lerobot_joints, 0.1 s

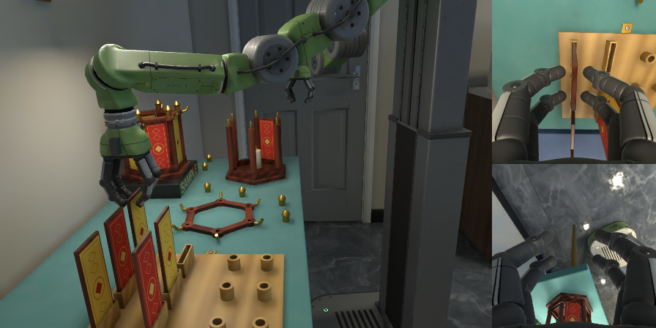R joints 81 -12 69 54 124 143 -111, 152 -615 192, 0 0 -100, -90 43 0, 51, tips 18 -33 147, 18 33 147, -18 32 146, -18 -32 146. L joints 16 52 0 46 139 120 115, 652 359 167, 0 0 -100, -99 13 0, 21, tips 18 18 147, 18 -18 146, -18 -18 147, -18 18 147. Torso joints 820. Base. Camera 422 1071 455, 0 -95 -31, -100 2 -6
{"right_j1.pos": 80.7, "right_j2.pos": -12.4, "right_j3.pos": 68.6, "right_j4.pos": 54.2, "right_j5.pos": 124.3, "right_j6.pos": 142.8, "right_j7.pos": -111.0, "right_grip.pos": 40, "right_thumb_x.pos": 18.3, "right_thumb_y.pos": -33.4, "right_thumb_z.pos": 146.6, "right_index_x.pos": 18.4, "right_index_y.pos": 33.2, "right_index_z.pos": 146.5, "right_middle_x.pos": -18.4, "right_middle_y.pos": 32.5, "right_middle_z.pos": 146.4, "right_ring_x.pos": -18.4, "right_ring_y.pos": -32.4, "right_ring_z.pos": 146.3, "left_j1.pos": 15.9, "left_j2.pos": 51.7, "left_j3.pos": -0.2, "left_j4.pos": 45.6, "left_j5.pos": 139.1, "left_j6.pos": 120.2, "left_j7.pos": 115.5, "left_grip.pos": 16, "left_thumb_x.pos": 18.4, "left_thumb_y.pos": 18.4, "left_thumb_z.pos": 147.0, "left_index_x.pos": 18.4, "left_index_y.pos": -18.4, "left_index_z.pos": 146.3, "left_middle_x.pos": -18.4, "left_middle_y.pos": -17.9, "left_middle_z.pos": 146.6, "left_ring_x.pos": -18.4, "left_ring_y.pos": 17.5, "left_ring_z.pos": 147.0, "t1.pos": 820.3, "forward.pos": 0.0, "left.pos": 0.0, "turn_left.pos": 0.0}

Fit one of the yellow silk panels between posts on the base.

{"right_j1.pos": 80.7, "right_j2.pos": -12.4, "right_j3.pos": 68.6, "right_j4.pos": 54.2, "right_j5.pos": 124.3, "right_j6.pos": 142.8, "right_j7.pos": -111.0, "right_grip.pos": 40, "right_thumb_x.pos": 18.3, "right_thumb_y.pos": -33.9, "right_thumb_z.pos": 146.5, "right_index_x.pos": 18.4, "right_index_y.pos": 33.1, "right_index_z.pos": 146.6, "right_middle_x.pos": -18.4, "right_middle_y.pos": 32.4, "right_middle_z.pos": 146.3, "right_ring_x.pos": -18.4, "right_ring_y.pos": -32.8, "right_ring_z.pos": 146.1, "left_j1.pos": 15.9, "left_j2.pos": 51.7, "left_j3.pos": -1.4, "left_j4.pos": 45.0, "left_j5.pos": 141.0, "left_j6.pos": 116.8, "left_j7.pos": 117.4, "left_grip.pos": 17, "left_thumb_x.pos": 18.4, "left_thumb_y.pos": 18.5, "left_thumb_z.pos": 147.0, "left_index_x.pos": 18.4, "left_index_y.pos": -18.7, "left_index_z.pos": 146.8, "left_middle_x.pos": -18.4, "left_middle_y.pos": -17.7, "left_middle_z.pos": 146.6, "left_ring_x.pos": -18.4, "left_ring_y.pos": 17.5, "left_ring_z.pos": 147.0, "t1.pos": 820.4, "forward.pos": 0.0, "left.pos": 0.0, "turn_left.pos": 0.0}
